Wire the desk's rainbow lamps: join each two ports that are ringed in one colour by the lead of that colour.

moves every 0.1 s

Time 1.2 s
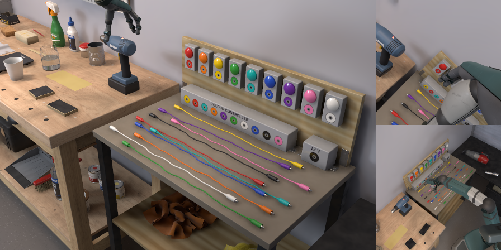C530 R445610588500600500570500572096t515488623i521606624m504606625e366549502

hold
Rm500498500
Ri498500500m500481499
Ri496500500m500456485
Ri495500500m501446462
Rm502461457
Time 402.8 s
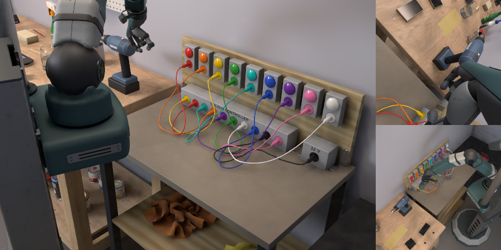C530 R463631603547587488444540572029t516517607i516577608m506543574e449524517

hold
hold
hold
hold
hold
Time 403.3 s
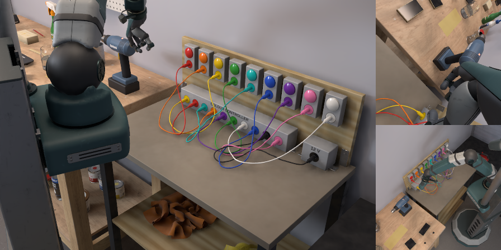C530 R463631603547587488444541572029t516517607i516577608m506543574e449524517

hold
hold
hold
hold
hold
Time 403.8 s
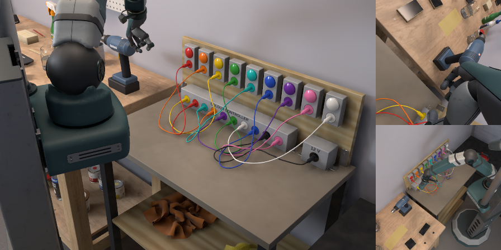C530 R463631603547587488444541572029t516517607i516577608m506543574e449524517

done
